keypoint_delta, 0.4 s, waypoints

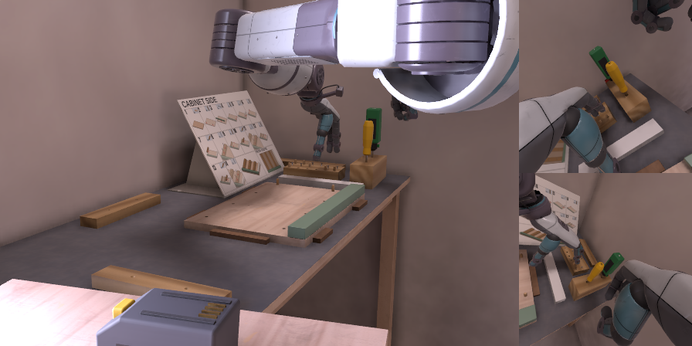R 405 197 1597, 0 100 -1, -19 1 98, 5, tips 24 40 133, 26 77 136, 9 54 93. L 197 296 1671, 0 100 0, -46 0 -89, 119, tips 21 14 152, 30 -130 154, 6 -130 154. Base. Camera 1259, 0 21 98, 100 0 0

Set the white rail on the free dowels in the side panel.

R500500500500499495498500504t500499500i500501499m500500499 L497509500501501500501500500t500497501i500503501m500504500 B500500500
